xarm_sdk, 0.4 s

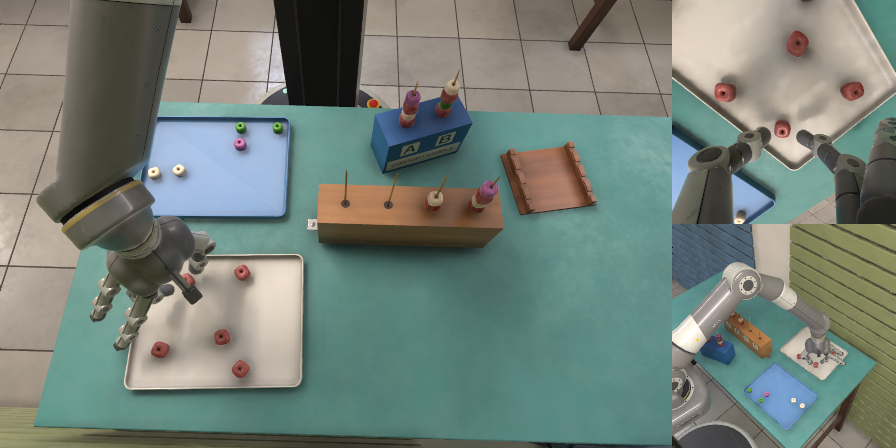R 675 -90 849, 4 -3 -100, 80 -59 5, 33, tips 0 -30 176, 30 122 160, 0 27 178, -30 124 157. Base. Camera 797 184 1512, -36 -5 -93, -17 98 1
arm.set_servo_cartesian([675.4, -90.4, 849.2, 177.0, 0.0, 53.5])
arm.set_gripper_position(187)
arm.move_thumb(0.0, -29.6, 175.7)
arm.move_index(30.3, 121.9, 159.5)
arm.move_middle(0.0, 27.2, 178.1)
arm.move_ring(-30.3, 124.4, 157.1)
base.move(0.0, 0.0, 0.0)

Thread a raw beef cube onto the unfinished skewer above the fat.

arm.set_servo_cartesian([675.9, -89.7, 827.5, 176.9, -0.1, 53.6])
arm.move_thumb(0.0, -29.7, 175.9)
arm.move_index(30.3, 125.7, 155.7)
arm.move_middle(0.0, 27.1, 178.1)
arm.move_ring(-30.3, 124.1, 157.4)
base.move(0.1, 0.1, 0.0)
